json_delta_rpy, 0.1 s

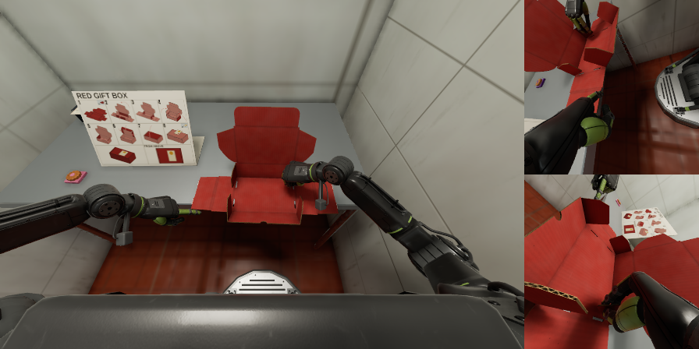R 468 -110 843, 32 -3 -95, 30 95 7, 0, tips 16 37 124, 25 48 125, 6 49 124, -10 43 56, -22 42 51. L 311 311 827, -10 18 -98, -52 83 20, 0, tips 31 -83 88, 26 -141 100, 6 -40 64, -10 -38 59, -21 -38 55. Base. Head 0 54. Camera 95 1 1407, 59 0 -81, 0 -100 0

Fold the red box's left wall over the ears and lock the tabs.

{"left": {"position": {"x": -0.6, "y": 0.0, "z": 1.5}}}
